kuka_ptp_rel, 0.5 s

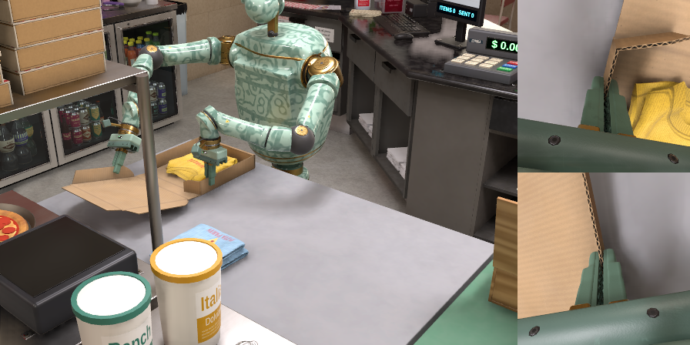R joints 104 25 -120 74 77 -33 76, 709 -128 914, 63 26 -73, 14 -97 -22, 3. L joints 71 26 -65 95 107 -126 109, 516 124 888, 6 1 -100, 8 -100 0, 3. Torso joints 292. Base. Camera 1730 1556 1810, -64 -64 -43, -70 71 -1

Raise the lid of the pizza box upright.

R: PTP_REL {A1 1.16, A2 0.16, A3 -1.47, A4 1.79, A5 -4.14, A6 0.59, A7 4.75}
R: GRIP(4.5)
L: PTP_REL {A1 0.22, A2 0.08, A3 -0.03, A4 0.15, A5 0.24, A6 -0.11, A7 0.17}
L: GRIP(4.8)
SET_torso({t1 -1.3})
